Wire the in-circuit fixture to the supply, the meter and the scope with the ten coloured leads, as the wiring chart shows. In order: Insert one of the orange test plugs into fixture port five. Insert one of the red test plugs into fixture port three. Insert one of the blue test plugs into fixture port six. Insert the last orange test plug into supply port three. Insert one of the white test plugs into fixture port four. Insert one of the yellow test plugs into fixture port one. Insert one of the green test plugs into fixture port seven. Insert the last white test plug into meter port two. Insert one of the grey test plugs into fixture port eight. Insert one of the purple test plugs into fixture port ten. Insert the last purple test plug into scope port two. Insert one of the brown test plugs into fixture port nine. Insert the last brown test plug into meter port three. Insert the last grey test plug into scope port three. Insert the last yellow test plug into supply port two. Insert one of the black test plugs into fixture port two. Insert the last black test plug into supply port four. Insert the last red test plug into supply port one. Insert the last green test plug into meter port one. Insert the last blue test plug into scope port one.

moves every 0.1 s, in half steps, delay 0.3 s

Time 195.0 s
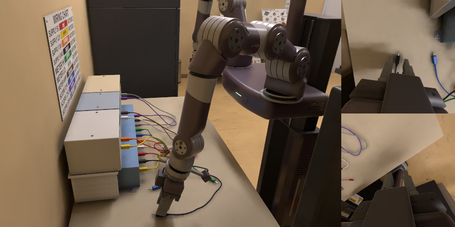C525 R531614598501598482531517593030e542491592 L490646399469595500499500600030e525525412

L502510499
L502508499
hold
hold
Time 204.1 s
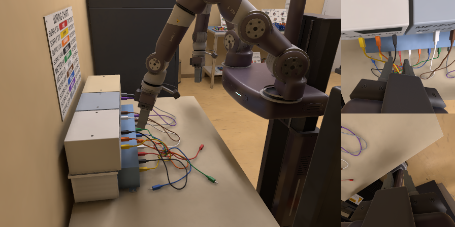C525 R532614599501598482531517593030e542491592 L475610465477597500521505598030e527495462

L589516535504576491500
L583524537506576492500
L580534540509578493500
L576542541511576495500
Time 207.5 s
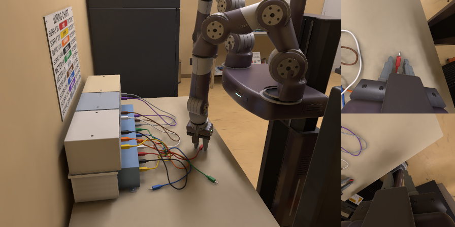C525 R532614599501598482531517593030e542491592 L527650492513595529591500459030e532527472

hold
hold
hold
hold
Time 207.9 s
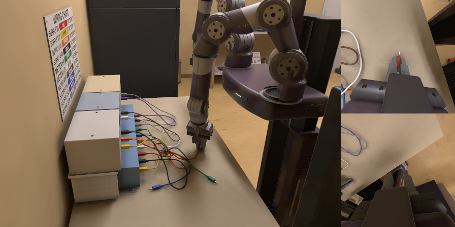C525 R532614599501598482531517593030e542491592 L527650492513595529591501459011e532527472

L501492498
L501480498
L499464498498498499500e513470496
L498450494498494499500
L489438482496482499500
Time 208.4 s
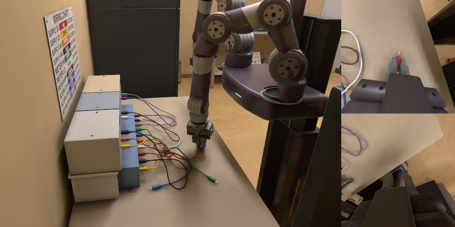C525 R532614599501598482531517593030e542491592 L527648492512595529591501459011e533525471

L479432469491468496500
L468432453488452495500
L458432441486438496500
L452432433485430498500
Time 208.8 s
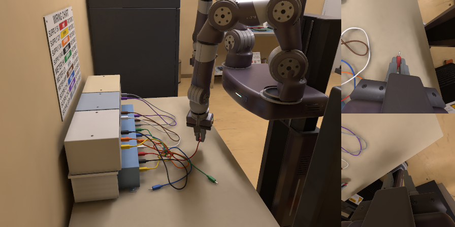C525 R532614599501598482531517593030e541491592 L525635489509596527596498472011e536513469

L449436429485428498500
L448436427487424499500
L448436425488422501500
L447446423491424505500
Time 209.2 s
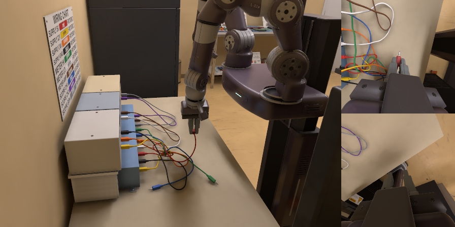C525 R532614599501598482531517593030e541491592 L515620475499598520598496521011e536498461

L444460420493424506500
L441476415496422507500
L438490412498422509500
L437502408499424513500
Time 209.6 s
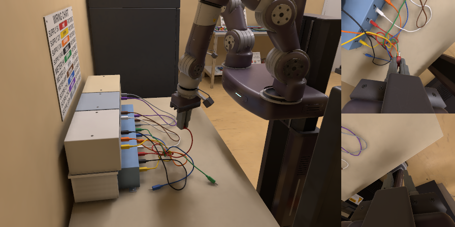C525 R532614599501598482531517593030e541491593 L503608459488599510570501571011e537488454

L435508408502424514500
L436512414502430514500
L437516422504440513500
L439520438504454513500
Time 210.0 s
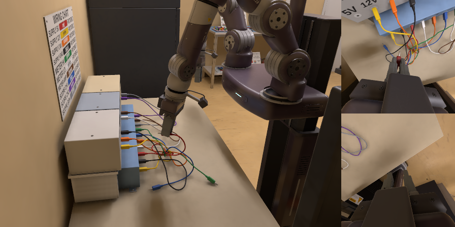C525 R532614599501598482531517593030e541491593 L490608442479598503527503596011e535489448

L444524456503468510500
L453522474500484506500
L463516486
L475508493
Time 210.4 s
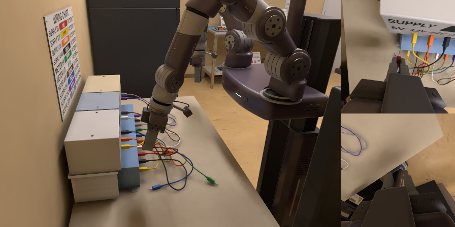C525 R531614599501598482531517593030e541491592 L475613427471596496485500599011e527498440

L486502496
hold
L500498500
hold
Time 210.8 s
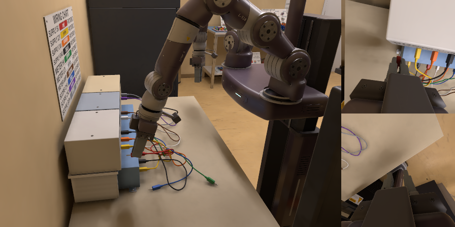C525 R531614599501598482531517593030e542491592 L469615425470595494483500598011e524502439

hold
hold
L498498499501498502500
L493498498501498504500
L489500499
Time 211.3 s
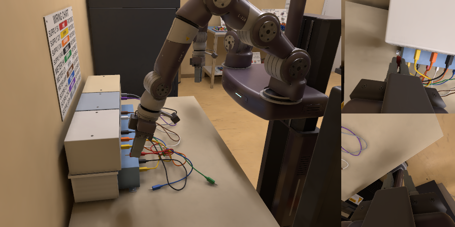C525 R532614599501598482531517593030e542491592 L469615425469595494483500599011e524502439

L489500497
L486498496
L486496496
L486498496
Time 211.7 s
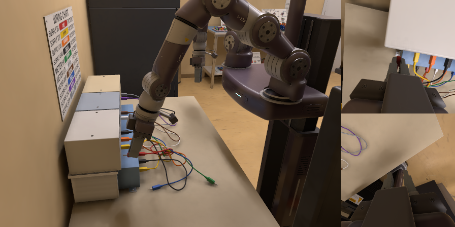C525 R532614599501598482531517593030e542491592 L466615425468595494482500598011e523504439

L482498497
L478498496
L478498496
L474500495499500504500
